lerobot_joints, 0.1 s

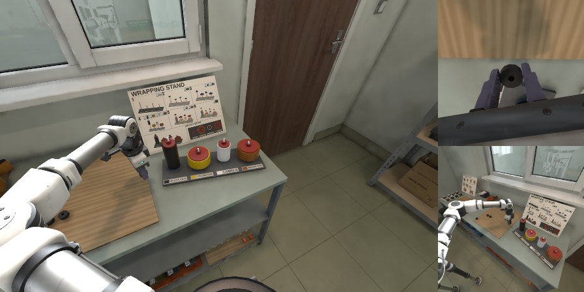R joints -85 94 100 84 85 80 40, 663 399 81, 1 0 -100, 62 78 0, 31. Torso joints 581. Base. Camera 252 17 659, 72 15 -67, 20 -98 0
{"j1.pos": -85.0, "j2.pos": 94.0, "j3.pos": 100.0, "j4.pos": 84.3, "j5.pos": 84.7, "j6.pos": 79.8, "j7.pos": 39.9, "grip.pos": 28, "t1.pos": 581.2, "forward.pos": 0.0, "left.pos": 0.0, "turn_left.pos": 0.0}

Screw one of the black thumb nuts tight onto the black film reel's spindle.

{"j1.pos": -84.0, "j2.pos": 95.6, "j3.pos": 99.1, "j4.pos": 84.0, "j5.pos": 83.3, "j6.pos": 80.9, "j7.pos": 29.8, "grip.pos": 23, "t1.pos": 581.2, "forward.pos": 0.0, "left.pos": 0.1, "turn_left.pos": 0.0}
